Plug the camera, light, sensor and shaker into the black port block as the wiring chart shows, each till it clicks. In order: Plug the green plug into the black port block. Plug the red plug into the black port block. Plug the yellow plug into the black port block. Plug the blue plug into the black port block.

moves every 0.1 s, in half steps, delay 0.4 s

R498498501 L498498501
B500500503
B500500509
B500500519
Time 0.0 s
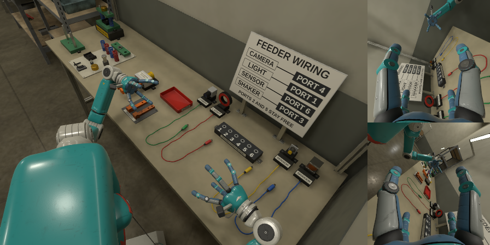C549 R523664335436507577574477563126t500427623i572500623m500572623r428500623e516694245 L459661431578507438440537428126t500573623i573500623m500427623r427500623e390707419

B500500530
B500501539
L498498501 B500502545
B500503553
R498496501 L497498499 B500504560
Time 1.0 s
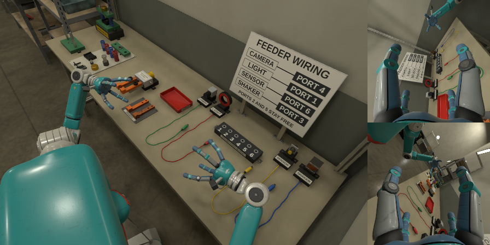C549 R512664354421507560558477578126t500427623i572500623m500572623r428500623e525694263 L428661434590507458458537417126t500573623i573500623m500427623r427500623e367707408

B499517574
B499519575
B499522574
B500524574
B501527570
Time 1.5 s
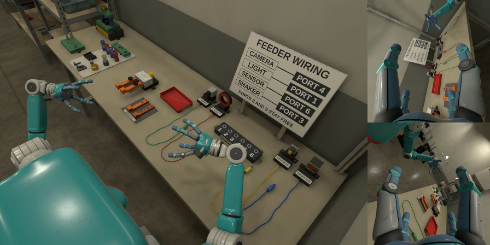C549 R494664377407507535532477592126t500427623i572500623m500572623r428500623e532694292 L390661428599507486484537408126t500573623i573500623m500427623r427500623e339707386

B502529563
B503530559
B504532555
B505534543
L501498502 B505535530
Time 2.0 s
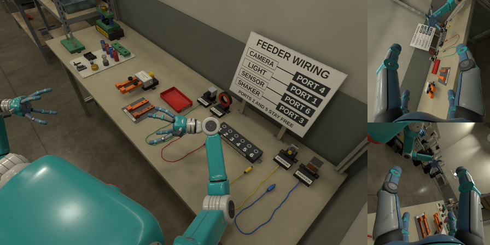C549 R471664391401507508506477597126t500427623i572500623m500572623r428500623e531694321 L357661412599507513509537407126t500573623i573500623m500427623r427500623e320707357

L503496501 B504536521
R502498499 B504537513
B503537511
B504538499
L502498499 B507538489
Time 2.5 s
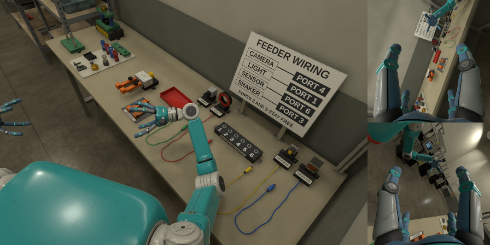C549 R454664398401507489488477597126t500427623i572500623m500572623r428500623e525694342 L338661398595507531527537411126t500573623i573500623m500427623r427500623e311707335

B513538473
R502498499 L501498502 B519538451
L504498505 B523537432
B527535418
R501498497 L502498499 B532533409
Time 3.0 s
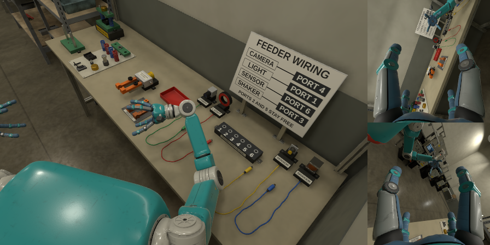C549 R451664401401507486485477596126t500427623i572500623m500572623r428500623e524694347 L336661396594507534530537412126t500573623i573500623m500427623r427500623e310707331

B535530402
L503498503 B537528396
R502498499 B538525393
B540522395
L502498499 B540519396
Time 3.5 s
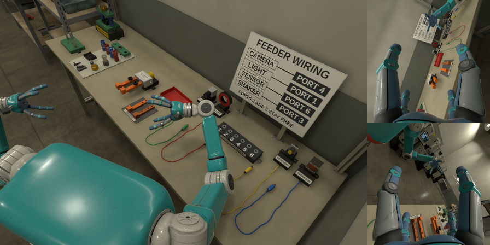C549 R473664408400507503501477597126t500427623i572500623m500572623r428500623e534694345 L358661424598506518515537408126t500573623i573500623m500427623r427500623e320707360

B538516398
B536513405
B533511415
L499498498 B528509423
B523508433
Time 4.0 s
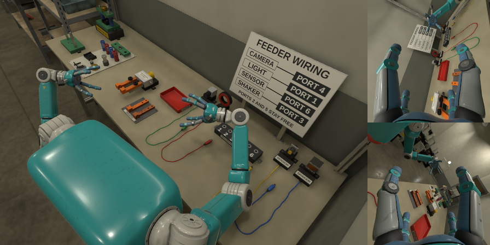C549 R507664410405507531528477593126t500427623i572500623m500572623r428500623e548694332 L402661458599507490488537408126t500573623i573500623m500427623r427500623e347707407

R497496499 B517506449
L497496499 B510504467
hold
R493496498 L492496496
hold
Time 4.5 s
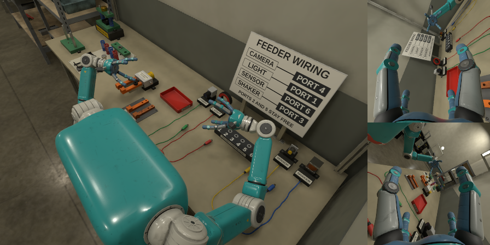C549 R533664405414507550548477585126t500427623i572500623m500572623r428500623e557694319 L440661474595507469468537412126t500573623i573500623m500427623r427500623e379708440

L497498499
hold
hold
hold
B500500500
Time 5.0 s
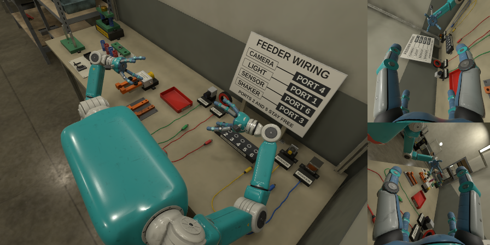C549 R535664404416507553550477583126t500427623i572500623m500572623r428500623e557694317 L444661476594507466466537413126t500573623i573500623m500427623r427500623e383707443

R500490500e498494501 L500490500e504496501
R500480500e495484504 L499480498e511488502
R497466499e492472503 L497468499e513476502
R497456497e494464502 L497458499e511466502
R499448498e497456503 L499448498e511458507
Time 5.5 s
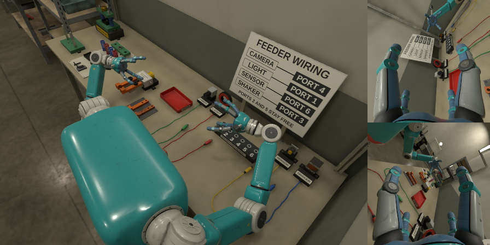C549 R535664404416507553550477583126t500427623i572500623m500572623r428500623e557694317 L444661476594507466466537413126t500573623i573500623m500427623r427500623e383707443

R500448500e498456505 L499446498e508458506
R500452500e495458504 L500452500e506460504
R497458499e496462501 L500458500e504462501
R497458499e496462501 L499458498e504462501
R499460498e496462501 L499460498e506464498
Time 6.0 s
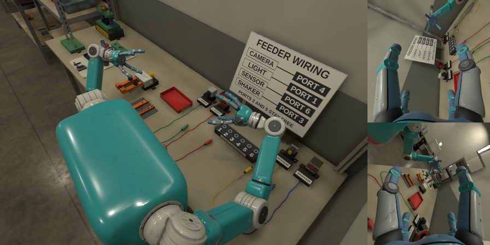C549 R535652404416507553550477583126t500427623i572500623m500572623r428500623e555683318 L444648476594507466466537413126t500573623i573500623m500427623r427500623e386697445

R499460498e496462499 L497460499e506462498
R500456500e498460501 L498456501e504460501
R500458500e498460501 L500458500e504462501
R499458498e498462501 L499458498e504462499
R499458498e496462501 L499456498e504462499
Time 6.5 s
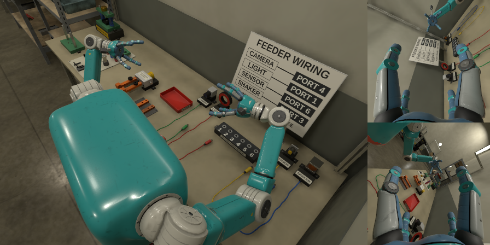C549 R535642404416507553550477583126t500427623i572500623m500572623r428500623e555674318 L444639476594507466466537414126t500573623i573500623m500427623r427500623e387689445

R497456499e496460501 L497456499e504460501
R498458501e496460501 L497458499e504460499
R498462501e496462501 L500462500e503462497
R499470498e493468498 L500470500e506468494
R499480498e494480500 L499480498e507480495
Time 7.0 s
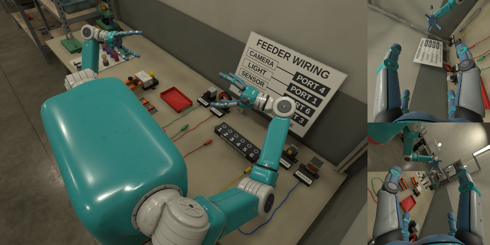C549 R535630404416507553550477583126t500427623i572500623m500572623r428500623e554663319 L444627476594507466466537413126t500573623i573500623m500427623r427500623e388678445

hold
hold
L498496501
hold
hold
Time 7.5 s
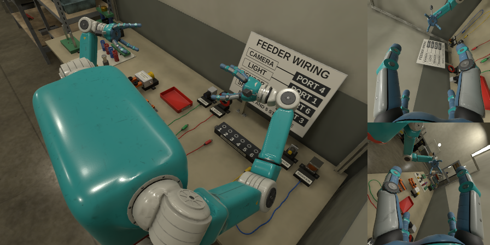C549 R535623404416507553550477583126t500427623i572500623m500572623r428500623e553654319 L444620476594507466466537414126t500573623i573500623m500427623r427500623e390669444

L518490498490500495500t500493500i493500500m500507500r507500500
L535484498480500492500t500488500i488500500m500512500r512500500
L527488499485502495500t500489500i488500500m500512500r512500500
Lt500491500i489500500m500511500r511500500
L499496498t500494500i489500500m500511500r511500500
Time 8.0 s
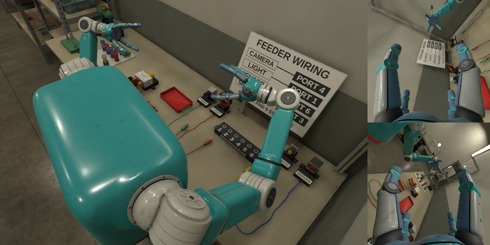C549 R535623404416507553550477583126t500427623i572500623m500572623r428500623e553654319 L445619476594506466466536413126t500573623i573500623m500427623r427500623e390669444

Lt500495500i489500500m500511500r511500500
Lt500495500i489500500m500511500r511500500
Lt500494500i489500500m500511500r511500500
Lt500492500i489500500m500511500r511500500
L497496499t500492500i488500500m500512500r512500500
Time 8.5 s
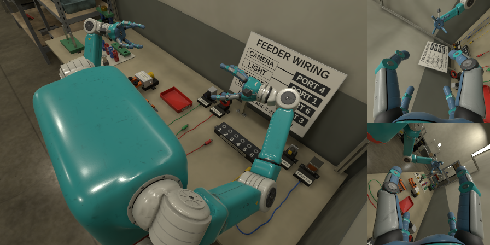C549 R535623404416507553550477583126t500427623i572500623m500572623r428500623e553654319 L449618476594500465466529411098t500557624i554500624m500446624r446500624e393670445

Lt500491500i488500500m500512500r512500500
Lt500492500i488500500m500512500r512500500
Lt500489500i489500500m500511500r511500500
Lt500488500i494500500m500506500r506500500
Lt500487500i496500500m500504500r504500500
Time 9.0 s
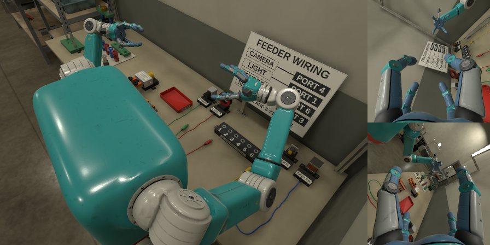C549 R535623404416507553550477583126t500427623i572500623m500572623r428500623e553654319 L449618476594500465466529411072t500547624i539500624m500461624r461500624e393670445

L502496499497500499500t500496499i493500498m500507498r507500498
L508492499493500498500t500490496i482500493m500518493r518500493
L516490498490500497500t500496499i496500499m500504499r504500499e499500498
L523488498488500496500t500490498i492500497m500508497r508500497e497500497
L529486498483500493500t500501502i509500503m500491503r491500503e499502498
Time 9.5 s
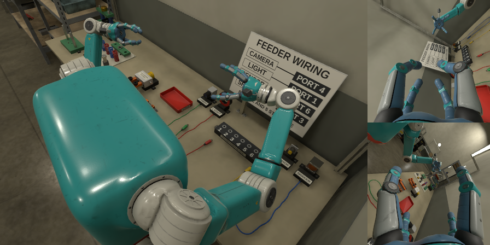C549 R535623404416507553550477583126t500427623i572500623m500572623r428500623e553654319 L449617476594500465466529411044t500530624i527500624m500473624r473500624e393670445

L535482498478500491500e501504497
L542482498473502490500e501504497
L546482498471502491500e503504497
L550480497467502491500e502504495
L554482497460502489500e502506493
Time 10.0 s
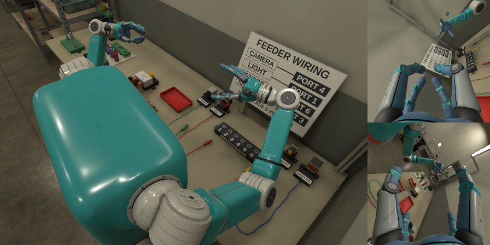C549 R535623404416507553550477583126t500427623i572500623m500572623r428500623e553654319 L456615476593491465467519407029t500523622i519500621m500481621r481500621e394670444

L559486498455502488500e504508492
L559490500452502490500e504508492
L562496501446502492500e503506490
L562502501442502493500e503506490
L562510501438502493500e503508490
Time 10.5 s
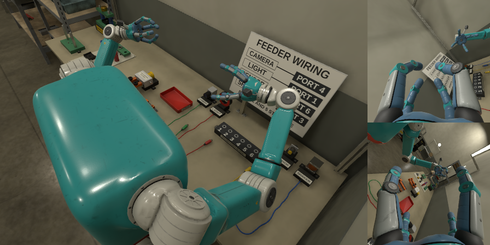C549 R535623404416507553550477583126t500427623i572500623m500572623r428500623e553654319 L470610476591471469465491407038t500526623i525500623m500475623r475500623e394671444

L562520501436502493500e501508491
L563532503433500496500e501508491
L562544501430500500500e502508489
L560558495429498502500e502508487
L556570490427496505500e500508487
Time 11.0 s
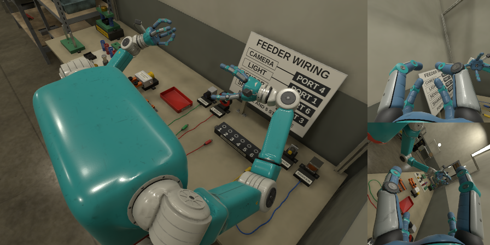C549 R535623404416507553550477583126t500427623i572500623m500572623r428500623e553654319 L488611477587452488460446425038t500526623i525500623m500475623r475500623e395673442

L550580486428496507500
L546590479429494509500
L538600469431492510500
L531606461433490514500
L521610452434490517500e503506490
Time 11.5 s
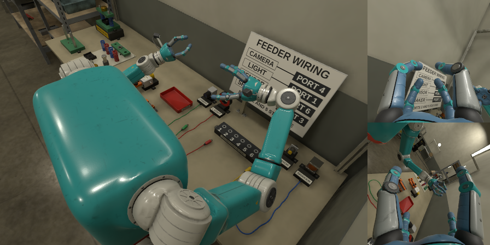C549 R535623404416507553550477583126t500427623i572500623m500572623r428500623e553654319 L505627477588457521462411476038t500526623i525500623m500475623r475500623e396675439

L511610443438488518500e501502496
L501610438443486518500e502504493
L492606435448486521500e504506492
L481600430453484523500e502504493
L473592431458484524500e502504493
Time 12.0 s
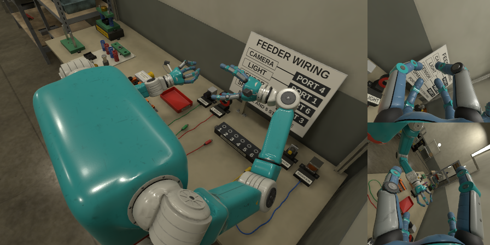C549 R535623404416507553550477583126t500427623i572500623m500572623r428500623e553654319 L514658467588491547472410534038t500526623i525500623m500475623r475500623e397678435

L465584432462486524500e502504493
L461576433466486525500e502504493
L459566438472486523500e502504493
L458556443476486521500e502504495
L458546449481488519500e502504495
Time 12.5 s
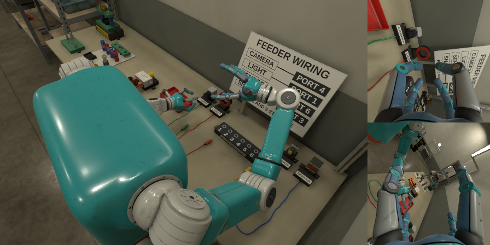C549 R535623404416507553550477583126t500427623i572500623m500572623r428500623e553654319 L509687449578531555481429568038t500526623i525500623m500475623r475500623e398679432

L461536457485490516500e501502496
L466528465488492515500e501502496
L471522472491494512500e501502497
L479514478493494509500e501502497
L486508486496496506500e501500497
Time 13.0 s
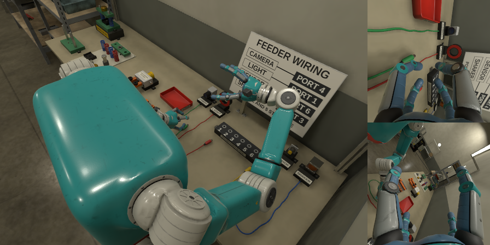C549 R535623404416507553550477583126t500427623i572500623m500572623r428500623e553654319 L498705433562558553484443581038t500526623i525500623m500475623r475500623e398680430

L494502494
hold
hold
hold
L507502508500498500500
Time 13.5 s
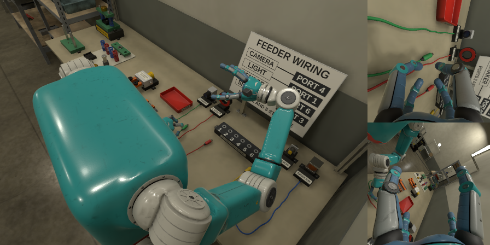C549 R535623404416507553550477583126t500427623i572500623m500572623r428500623e553654319 L492710427554567552485447584038t500526623i525500623m500475623r475500623e398681429

L512510517
L520518525500496500500
L523522530500494500500
L525526529498494501500
L523526528498494501500
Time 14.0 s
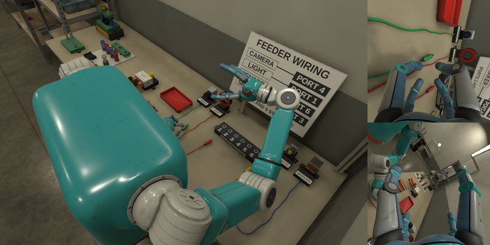C549 R535623404416507553550477583126t500427623i572500623m500572623r428500623e553654319 L493711428553567552484447583038t500526623i525500623m500475623r475500623e398681430

L518526521500496500500
L514520516
L508512510
L504508505
Lm500498501
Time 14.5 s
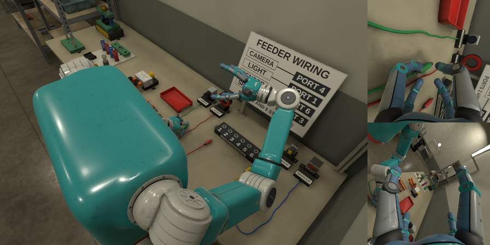C549 R535623404416507553550477583126t500427623i572500623m500572623r428500623e553654319 L499718436550567554480448583038t500526623i525500623m500475623r475500623e403681431

hold
Li501500501
Li502500501m500496502
hold
L503506503503494501500m500495502
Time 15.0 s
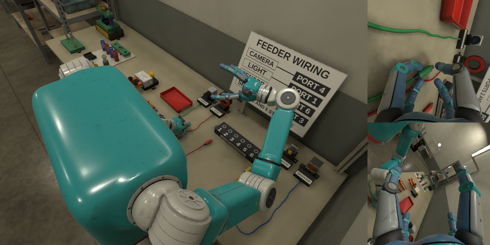C549 R535623404416507553550477583126t500427623i572500623m500572623r428500623e553654319 L501721438551567554480448583036t500526623i525500623m500477622r475500623e405681431

L510508505504492501500m500495501
L510510505503494501500i503500501m500494501
L506510504m500493501
L503510503i504500501m500492502
Li505500501m500491502
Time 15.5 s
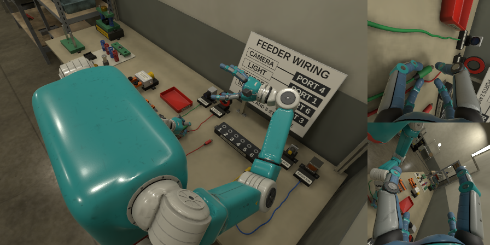C549 R535623404416507553550477583126t500427623i572500623m500572623r428500623e553654319 L501721438549567556478448582036t500526623i524500623m500477623r475500623e406682431

Lm500490503
Li506500502m500489502
Lt500495500i500500502m500498502r503500500
L498508501i498500501m500501501r504500500
Lt500495500i497500501m500502501r504500500
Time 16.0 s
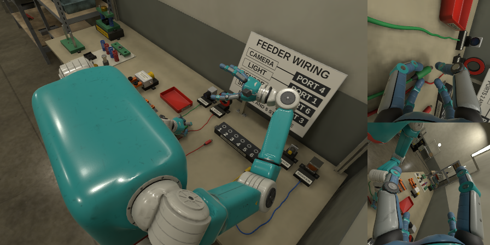C549 R535623404416507553550477583126t500427623i572500623m500572623r428500623e553654319 L502721438548567557477447582035t500526623i524500622m500478622r475500623e408682430

L496510501t500495500i496500500m500503501r504500500
L494508500t500495500i496500501m500503501r504500501
L494508500t500495500i501500501m500498501r504500501
L494510500t500495500i502500500r505500500
Lt500495500m500497500r506500500
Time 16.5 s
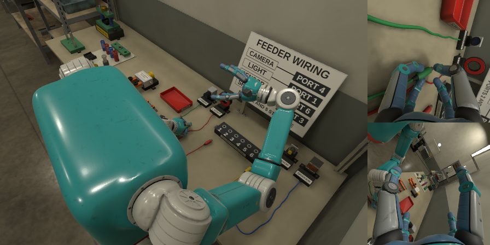C549 R535623404416507553550477583126t500427623i572500623m500572623r428500623e552654319 L502721438548567556477448582026t500521623i521500623m500481622r478500623e408682430

Lt500495500r506500499
Lt500495500r506500500
Lt500495500r506500500
Lt500495500r505500500
Lt500494500r506500500
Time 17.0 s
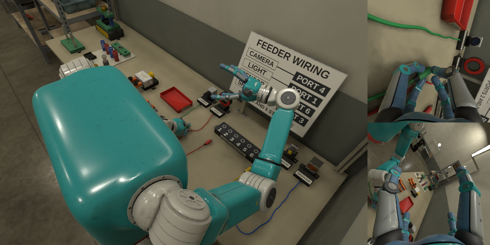C549 R535623404416507553550477583126t500427623i572500623m500572623r428500623e553654319 L502721438549566557476447582017t500513623i519500622m500483622r485500624e408683429

Lt500494500r506500500
Lt500499499r507500500
Lr509500501
Lt500496498i501500500m500499500r510500499
Lt500487493i489500495m500510495r517500488
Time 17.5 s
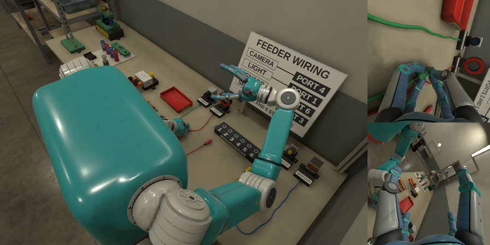C549 R535623404416507553550477583126t500427623i572500623m500572623r428500623e553654319 L502721438549566557476447582011t500507624i519500622m500483622r491500624e408683429

Lt500486494i488500495m500511495r518500486
Lt500491496i492500498m500505498r512500490
Lt500492496i493500497m500505498r513500490
Lt500491495i492500497m500506498r515500491
Lt500490495i490500496m500508497r516500490
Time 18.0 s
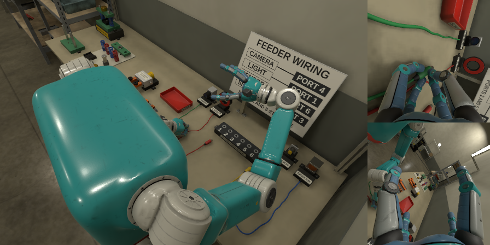C549 R535623404416507553550477583126t500427623i572500623m500572623r428500623e553654319 L502721438549566557476447581007t500505624i519500622m500484621r494500627e408683429

Lt500489494i489500495m500509496r517500489
Lt500488493i488500494m500511495r519500488
Lt500487492i487500493m500512494r520500487
Li485500493m500513494r521500486
Lt500486492i485500493m500514493r522500485
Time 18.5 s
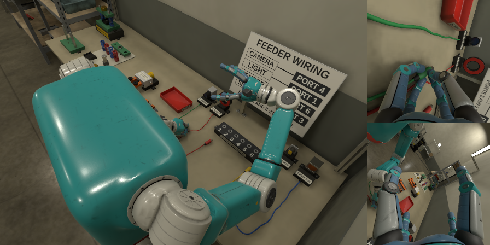C549 R535623404416507553550477583126t500427623i572500623m500572623r428500623e553654319 L502721438549566557476447581006t500504624i519500622m500484621r493500625e408683429

L494508502t500485491i483500492m500515492r523500484
L502494506497498499500t500484490i482500491m500516491r524500483
L514476510492494490500t500483489i481500490m500518490r525500482
L531460510482488474500i480500489m500519489r527500480
L542454504471484461500
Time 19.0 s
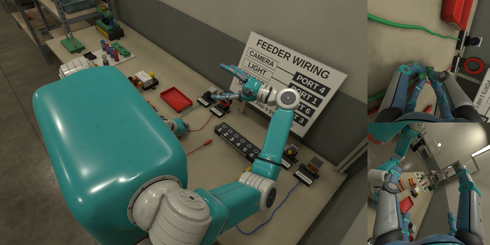C549 R535623404416507553550477583126t500427623i572500623m500572623r428500623e553654319 L502721438549566557476447581006t500504623i518500622m500485621r493500625e408683429

L549456500464484458500
R497498499 L554460496460484459500
L560466489459482462500r526500481
L563470486456484465500
L568474482452484468500
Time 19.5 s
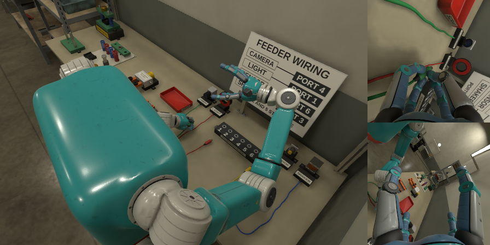C549 R535623404416507553550477583126t500427623i572500623m500572623r428500623e553654319 L510714440557564551459468585004t500502623i517500622m500484622r493500625e409683428

L570478481449484471500
L572482476449486476500
L572486474446486481500
L571488472445484484500
L570490471445484488500
